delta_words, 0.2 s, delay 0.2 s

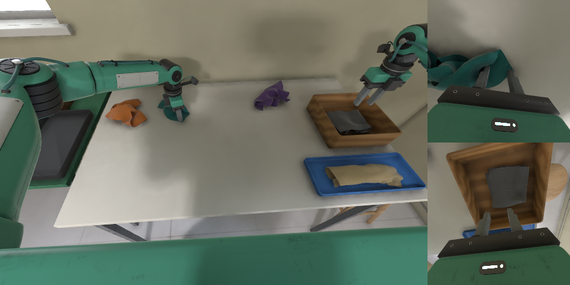R 536 420 499, 0 100 0, 100 0 6, 40. L -156 559 574, 0 100 -1, 32 -1 -95, 42. Head -3 53. Camera 573, 0 80 60, 100 0 0

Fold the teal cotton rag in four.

R away 1 L left 2 down 7 away 3 tipaway 0 close 14
